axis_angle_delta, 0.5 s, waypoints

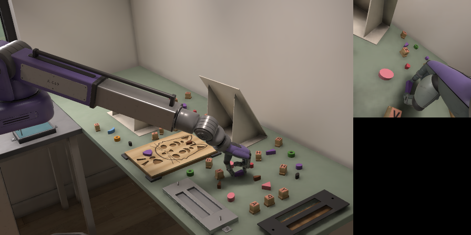R 663 -508 19, 0 0 -100, 98 -21 0, 11, tips 15 24 122, 15 68 123, 7 33 79, -8 29 72, -16 31 63. Base. Camera -75 -1682 883, 37 83 -42, 89 -44 -9

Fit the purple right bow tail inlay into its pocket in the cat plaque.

position: -0.5 0.4 3.1; rotation: 0.01 0.01 -1.00 2.8; gripper: 0.0; thumb: 0.1 1.1 -0.3; index: 0.2 -1.1 -0.2; middle: 0.0 -0.1 -0.8; ring: 0.0 -0.2 -0.7; little: 0.0 0.1 -0.5
base: 0.0 0.0 0.0
